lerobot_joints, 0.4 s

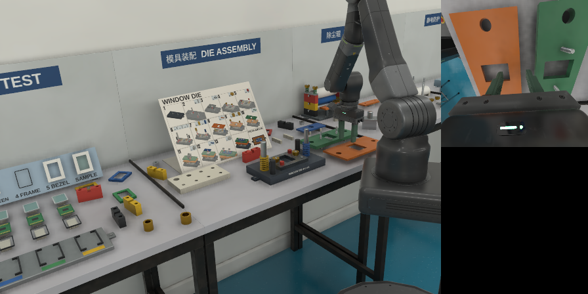R joints 51 39 110 1 31 -106, 245 -334 52, 0 1 -100, 82 -58 0, 49. Torso joints 464. Base. Camera 127 1200 600, 38 -86 -35, -92 -38 -7
{"j1.pos": 51.2, "j2.pos": 39.0, "j3.pos": 109.8, "j4.pos": 0.6, "j5.pos": 31.3, "j6.pos": -106.3, "grip.pos": 44, "t1.pos": 463.5, "forward.pos": 0.0, "left.pos": 0.0, "turn_left.pos": 0.0}

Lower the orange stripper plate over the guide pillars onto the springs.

{"j1.pos": 51.5, "j2.pos": 40.4, "j3.pos": 109.7, "j4.pos": 0.5, "j5.pos": 29.9, "j6.pos": -106.3, "grip.pos": 44, "t1.pos": 463.4, "forward.pos": 0.1, "left.pos": -0.1, "turn_left.pos": 0.0}
